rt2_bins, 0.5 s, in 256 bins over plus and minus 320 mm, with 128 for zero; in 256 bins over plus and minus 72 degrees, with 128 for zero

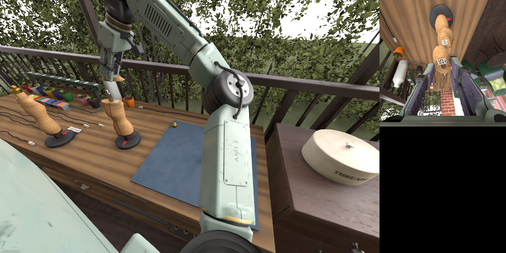R 488 533 345, -20 46 -87, -96 -27 8, 32. Base. Camera 227 44 505, 64 40 -66, 53 -85 0

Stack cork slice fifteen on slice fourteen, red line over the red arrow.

0 121 136 128 128 128 126 199 128 128 128
